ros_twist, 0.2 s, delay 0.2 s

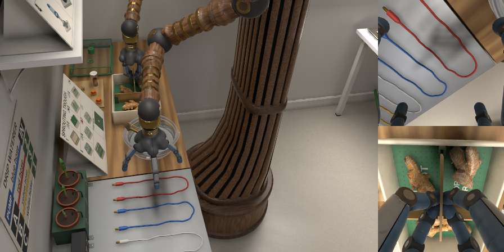R 483 -219 907, 0 -1 -100, -68 74 -1, 2, tips 0 -11 177, 11 1 178, 1 11 177, -10 -1 177. L 479 421 944, 0 0 -100, 0 -100 0, 195, tips 0 110 179, 110 0 179, 0 -110 179, -110 0 179. Base. Camera 586 1461 2138, -17 -71 -69, -98 21 2

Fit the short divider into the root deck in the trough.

right_twist: {linear: {x: -0.005, y: -0.007, z: 0.001}, angular: {x: 0.00, y: 0.00, z: 0.00}}
right_gripper: {position: 0.000}
right_thumb: {thumb_x: 0.000, thumb_y: 0.000, thumb_z: 0.000}
right_index: {index_x: 0.000, index_y: 0.000, index_z: 0.000}
right_middle: {middle_x: 0.000, middle_y: 0.000, middle_z: 0.000}
right_ring: {ring_x: 0.000, ring_y: 0.000, ring_z: 0.000}
left_twist: {linear: {x: 0.000, y: 0.000, z: 0.000}, angular: {x: 0.00, y: 0.00, z: 0.00}}
left_gripper: {position: 0.195}
left_thumb: {thumb_x: 0.000, thumb_y: 0.000, thumb_z: 0.000}
left_index: {index_x: 0.000, index_y: 0.000, index_z: 0.000}
left_middle: {middle_x: 0.000, middle_y: 0.000, middle_z: 0.000}
left_ring: {ring_x: 0.000, ring_y: 0.000, ring_z: 0.000}
cmd_vel: {linear: {x: 0.000, y: 0.000}, angular: {z: 0.00}}
